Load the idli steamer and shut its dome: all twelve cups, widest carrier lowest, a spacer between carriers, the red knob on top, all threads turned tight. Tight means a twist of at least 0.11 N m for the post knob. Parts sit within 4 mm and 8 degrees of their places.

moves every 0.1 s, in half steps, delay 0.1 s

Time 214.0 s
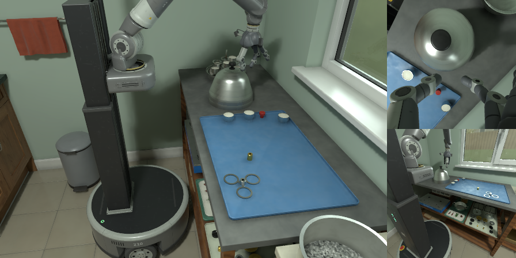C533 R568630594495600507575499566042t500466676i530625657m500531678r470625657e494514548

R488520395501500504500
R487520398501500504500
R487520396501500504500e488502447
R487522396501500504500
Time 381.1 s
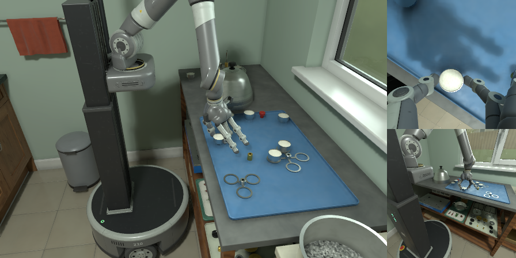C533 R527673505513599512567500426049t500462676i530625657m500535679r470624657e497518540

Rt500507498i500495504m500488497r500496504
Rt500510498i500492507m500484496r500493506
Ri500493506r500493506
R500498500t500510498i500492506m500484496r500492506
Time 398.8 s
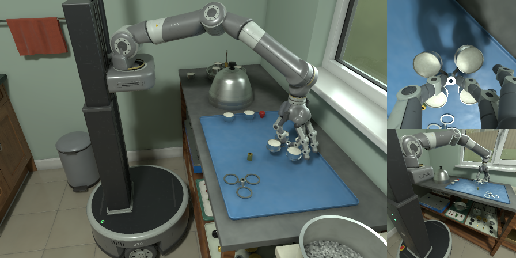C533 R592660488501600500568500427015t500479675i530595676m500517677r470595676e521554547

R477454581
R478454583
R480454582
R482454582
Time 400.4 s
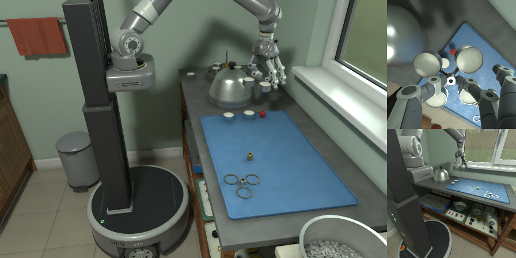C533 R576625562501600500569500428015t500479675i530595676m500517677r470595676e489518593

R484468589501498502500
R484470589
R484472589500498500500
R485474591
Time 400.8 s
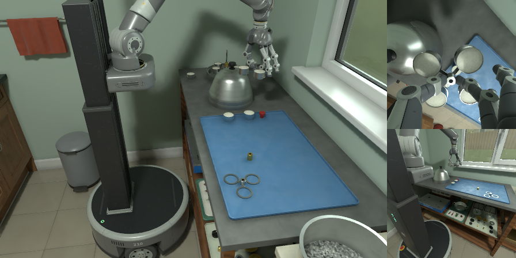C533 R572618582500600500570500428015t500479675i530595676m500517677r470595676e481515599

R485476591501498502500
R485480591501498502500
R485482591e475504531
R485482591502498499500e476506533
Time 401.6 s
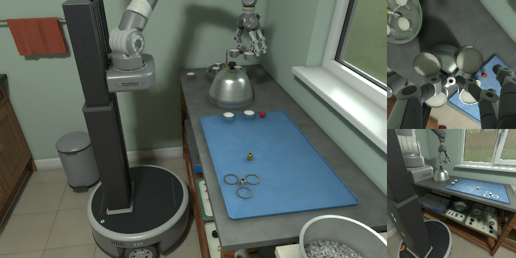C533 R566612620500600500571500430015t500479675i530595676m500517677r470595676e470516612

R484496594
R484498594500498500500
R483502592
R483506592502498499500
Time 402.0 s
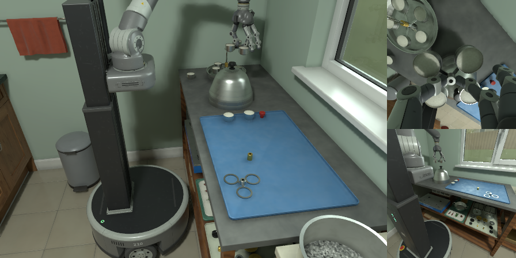C533 R562612641500600499572499430015t500479675i530595676m500517677r470595676e468521619

R485508591e496532534
R483508592e498534535
R483512592e502536533
R483516590e504540533
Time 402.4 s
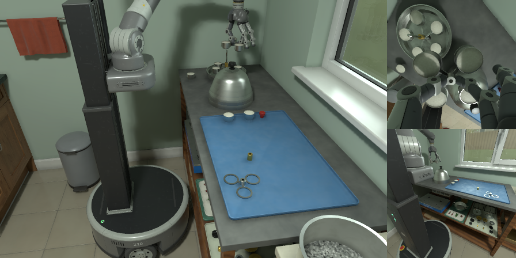C533 R558615664500600500572500431015t500479675i530595676m500517677r470595676e468529626

R484520587
R484522587
R484526581
R485528574
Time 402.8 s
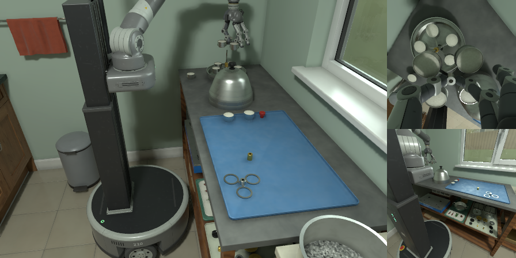C533 R554620681500600500572499431015t500479675i530595676m500517677r470595676e470539633

R490526559
R492526546
R493522528
R497516514
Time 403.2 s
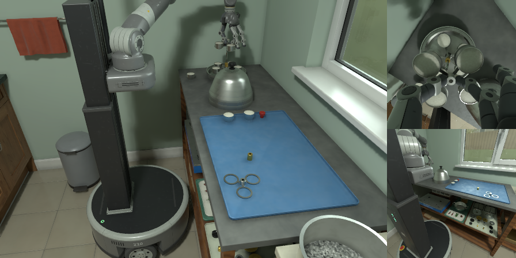C533 R552626693500600500572500431015t500479675i530595676m500517677r470595676e472547636

R500506504
hold
R500496500
hold
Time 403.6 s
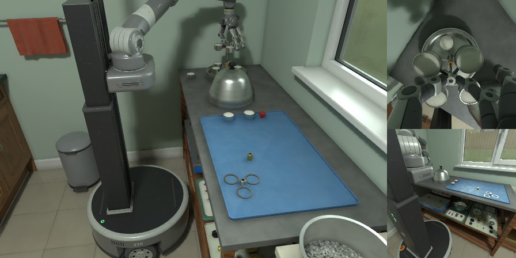C533 R552628695500600500572500431015t500479675i530595676m500517677r470595676e472548636

hold
R499496498
hold
R500502500500502500500
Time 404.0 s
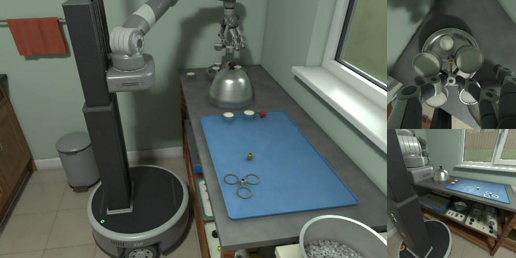C533 R552628695500600500572500431015t500479675i530595676m500517677r470595676e472548636

R500506500500504500500
R500508500500504500500
R497508499500504500500
R497508499500504500500
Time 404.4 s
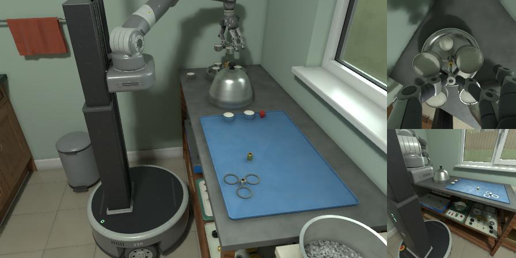C533 R552630695500600500570500429015t500479675i530595676m500517677r470595676e472549637

R500508500500504500500
R500508500500506500500
R499506498
hold
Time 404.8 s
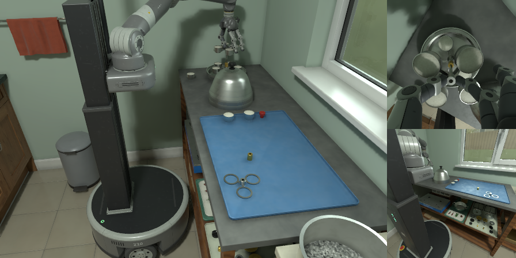C533 R552633695500600500568500426015t500479675i530595676m500517677r470595676e472550637

hold
hold
hold
R500500500
R500504500
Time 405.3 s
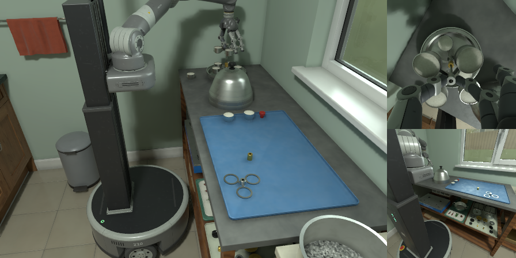C533 R552633695500600500568500426015t500479675i530595676m500517677r470595676e472550638

R499508498
R501508497
R499508498
R500508500
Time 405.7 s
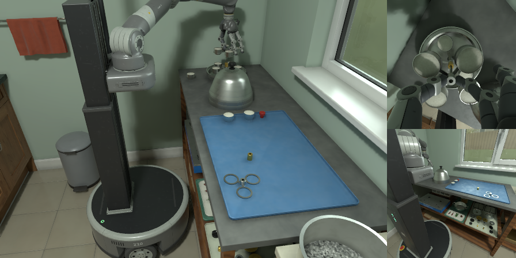C533 R552636695500600500568500426015t500479675i530595676m500517677r470595676e472551638

R500508500
R500506500
R499508498
R499508498
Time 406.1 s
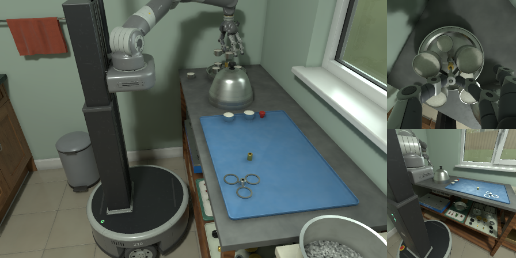C533 R552638695500600500568500426015t500479675i530595676m500517677r470595676e472552638

R500508500
R500508500
R499508498
R499504498
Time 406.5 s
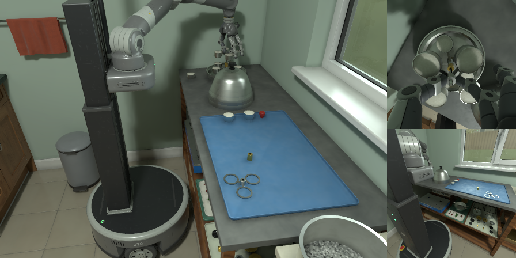C533 R552641695500600500568500426015t500479675i530595676m500517677r470595676e472553639

hold
hold
hold
R499502498
R499506498
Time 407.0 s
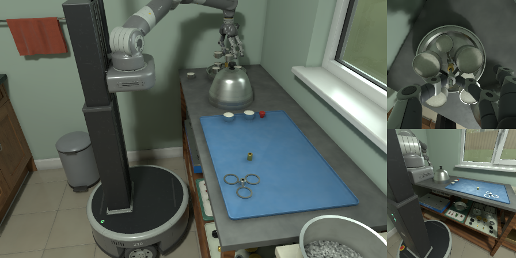C533 R552641695500600500568500426015t500479675i530595676m500517677r470595676e472553639

R500508500
R500508500
R499508498
R497508499
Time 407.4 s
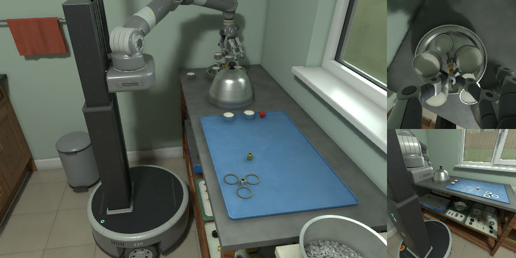C533 R552644695500600500568500426015t500479675i530595676m500517677r470595676e472554639

R498508501
R500508500
R500508500
R499508498
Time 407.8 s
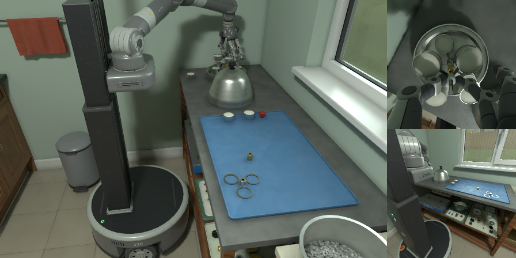C533 R552647695500600500568500426015t500479675i530595676m500517677r470595676e473555639

R499508498
R499508498
R499508498
R500508500
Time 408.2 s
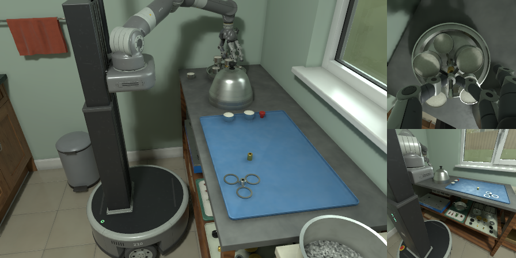C533 R552649695500600500568500426015t500479675i530595676m500517677r470595676e473556640

R500508500
R500508500
R499506498
R499504498
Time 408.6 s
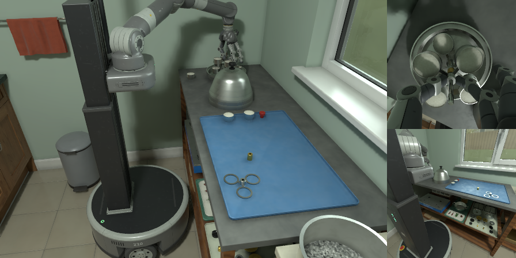C533 R552652695500600500568500426015t500479675i530595676m500517677r470595676e473557640

R500502500
hold
hold
hold
R499498498
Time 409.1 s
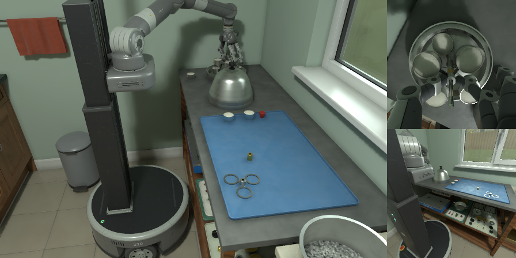C533 R552652695500600500568500426015t500479675i530595676m500517677r470595676e473558640

hold
hold
hold
hold
hold
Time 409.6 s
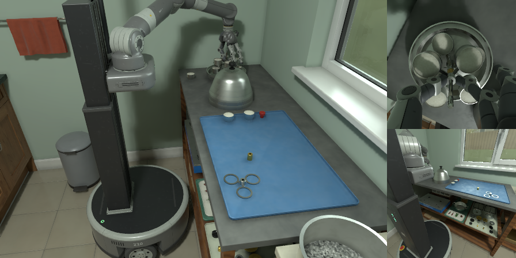C533 R552652695500600500568500426015t500479675i530595676m500517677r470595676e473558640

hold
R500502500t500510497m500484494
Rt500501500m500499500e495506504
R499498498t500499500m500501500
R499496498t500498500m500502500
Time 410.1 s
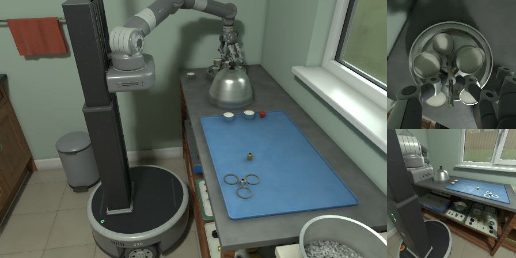C533 R552652695500600500568500426018t500478676i530595676m500519678r470595676e472558641

R499488498t500496499m500503499
R500474500t500492500i500508496m500509500r500508496
R500450500t500489500i500516491m500511500r500516491
R501426497t500493501i500517490r500517491
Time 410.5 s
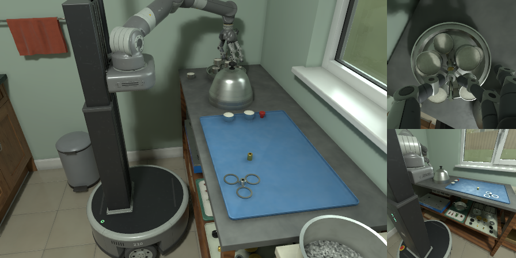C533 R552646695500600500568500426032t500471675i530602672m500526678r470602673e472555640

R499408492i500516490r500516490
R497404480i500512491r500513490
R492418452i500510492r500511491
R487438421i500508494
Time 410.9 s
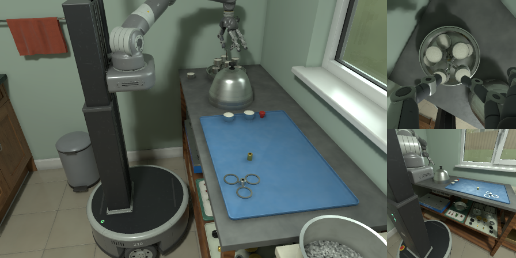C533 R551627689501600500568500426040t500467676i530619661m500531678r470620661e469543636

R485454403e457422471
R489462397e461430470
R491472397r500501499
R492478394
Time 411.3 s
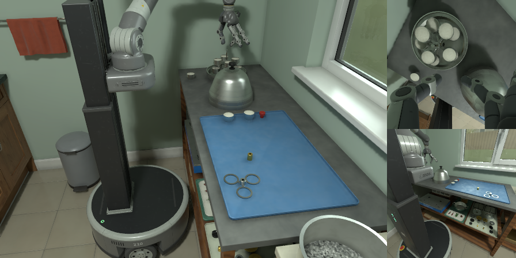C533 R549618668501600501568500426041t500467676i530625657m500531678r470624657e460526628

R493484391
R493486391
R493492391498498501500
R496494393499496498500
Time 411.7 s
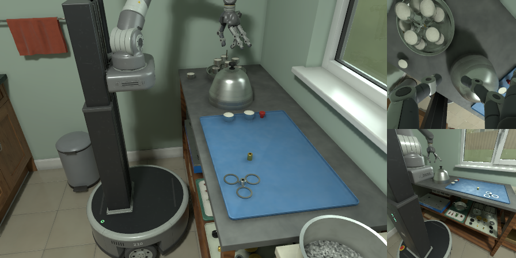C533 R547615641501600501569500427041t500467676i530625657m500531678r470624657e457514618

R498498392499496498500e490464457
R498502392500496500500e495470459
R500506391502496499500e500472455
R500508391501496497500
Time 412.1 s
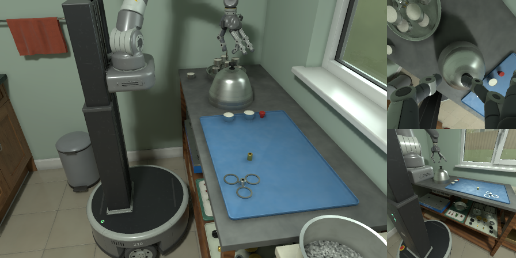C533 R547616620502600503571500429041t500467676i530625657m500531678r470624657e456507607

R500510391501494497500
R502512392501494497500
R505516393501494497500
R505518393501494497500
